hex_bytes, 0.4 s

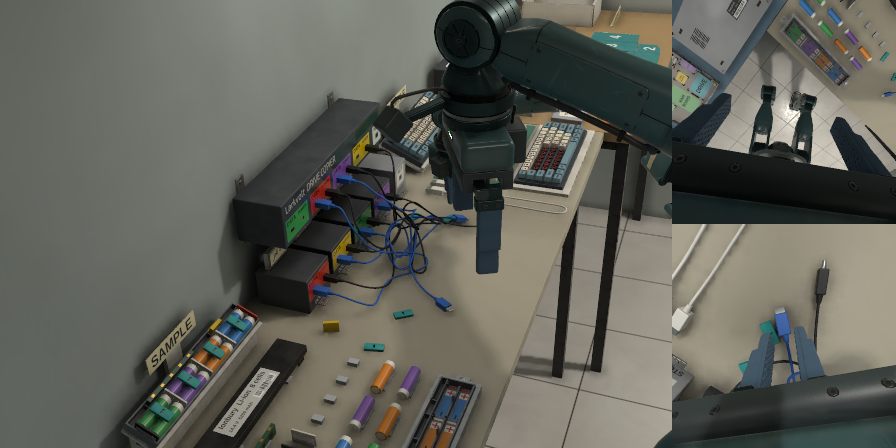R 186 859 1466, 9 100 4, 49 0 -87, 24. L 108 450 711, 0 100 0, -6 0 100, 110. Base. Camera 915, -4 52 85, 100 7 0

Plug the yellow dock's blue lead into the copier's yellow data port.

82A7FE8BB800800800C8C800800800800800800000800800800
